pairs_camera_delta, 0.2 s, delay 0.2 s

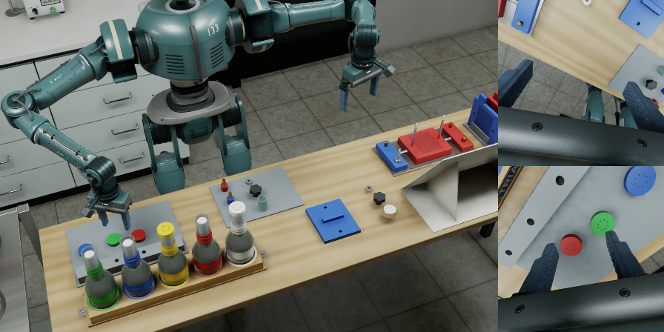R -380 164 1662, 3 72 69, -97 -15 20, 58. L 322 -198 1712, 3 73 68, -81 42 -41, 110. Base. Camera 2169, -3 -72 -69

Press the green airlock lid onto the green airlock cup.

R: position x=-28 y=+33 z=+64 rotation rx=-0.2 ry=+0.3 rz=-0.3 | L: position x=+0 y=+0 z=+0 | base forward=+0 left=+0 turn_left=+0.0
